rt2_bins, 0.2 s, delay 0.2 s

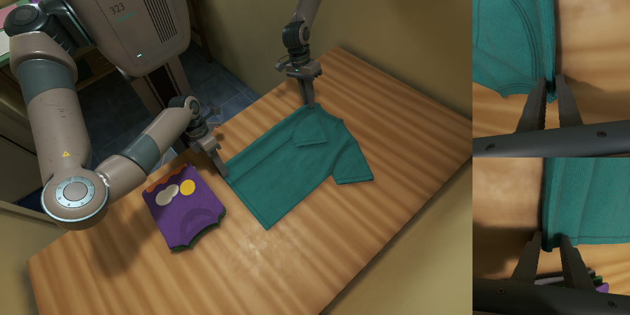R 457 -70 823, 43 -1 -90, 90 -3 43, 29. L 470 365 823, 42 -1 -91, -91 3 -42, 15. Base. Camera 804 -192 1540, -43 23 -87, 64 76 -11

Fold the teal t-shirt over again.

0 122 127 135 128 137 128 184 122 128 134 128 137 128 183 128 128 128
